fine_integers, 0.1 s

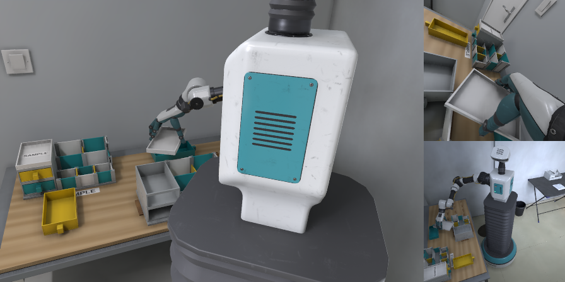R 414 -472 168, 3 0 -100, 99 15 3, 96, tips 14 -14 122, 21 105 124, 4 102 126, -13 103 122, -28 98 105. Base. Camera -46 496 692, 25 -86 -44, -95 -30 3
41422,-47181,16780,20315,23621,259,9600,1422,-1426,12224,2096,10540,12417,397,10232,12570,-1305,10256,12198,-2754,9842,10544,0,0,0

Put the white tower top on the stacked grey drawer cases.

40866,-41093,17223,18227,25354,342,8807,1444,2154,12776,2021,8887,12815,408,9383,12631,-1290,9750,12296,-2798,9974,10474,-4,-8,1
